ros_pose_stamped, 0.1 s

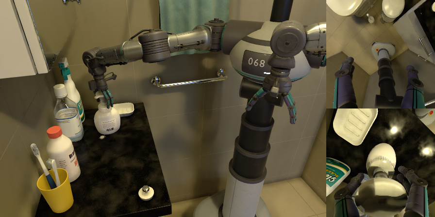R 288 -490 128, 0 0 -100, 11 99 0, 56, tips 0 -34 96, 8 35 97, -8 33 97. L 271 66 251, 0 0 -100, 0 -100 0, 83, tips 0 50 96, 8 -49 97, -8 -49 97. Camera 792 121 555, -70 -48 -52, -55 84 -4
right_pose: {position: {x: 0.2881, y: -0.4897, z: 0.1279}, orientation: {x: 0.055, y: 0.998, z: 0.000, w: 0.000}}
right_gripper: {position: 0.0559}
right_thumb: {thumb_x: 0.0000, thumb_y: -0.0336, thumb_z: 0.0960}
right_index: {index_x: 0.0076, index_y: 0.0347, index_z: 0.0970}
right_middle: {middle_x: -0.0076, middle_y: 0.0326, middle_z: 0.0970}
left_pose: {position: {x: 0.2706, y: 0.0657, z: 0.2506}, orientation: {x: -1.000, y: -0.001, z: 0.000, w: 0.000}}
left_gripper: {position: 0.0832}
left_thumb: {thumb_x: 0.0000, thumb_y: 0.0500, thumb_z: 0.0960}
left_index: {index_x: 0.0076, index_y: -0.0493, index_z: 0.0967}
left_middle: {middle_x: -0.0076, middle_y: -0.0493, middle_z: 0.0967}

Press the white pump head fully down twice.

right_pose: {position: {x: 0.2879, y: -0.4889, z: 0.1535}, orientation: {x: 0.055, y: 0.998, z: 0.000, w: 0.000}}
right_gripper: {position: 0.0592}
right_thumb: {thumb_x: 0.0000, thumb_y: -0.0366, thumb_z: 0.0960}
right_index: {index_x: 0.0076, index_y: 0.0357, index_z: 0.0970}
right_middle: {middle_x: -0.0076, middle_y: 0.0356, middle_z: 0.0970}
left_pose: {position: {x: 0.2705, y: 0.0660, z: 0.2506}, orientation: {x: -1.000, y: -0.001, z: 0.000, w: 0.000}}
